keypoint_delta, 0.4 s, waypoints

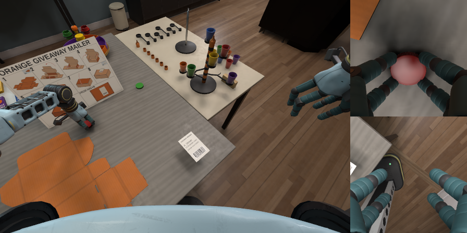R 362 325 238, 1 100 0, 99 -1 -17, 52, tips 19 -34 131, 19 34 131, -19 34 131, -19 -34 131. L -444 644 377, -1 100 -1, -82 0 58, 25, tips 20 20 130, 19 -22 130, -19 -21 130, -19 20 130. Base. Head 0 57. Camera 659, 0 84 55, 100 0 0

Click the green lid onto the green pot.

R521583465496499500505499499t500500500i500500500m500500500r500500500 L499408499514500495490500511t498478491i500536482m500535482r500467483 B500500500 E500500
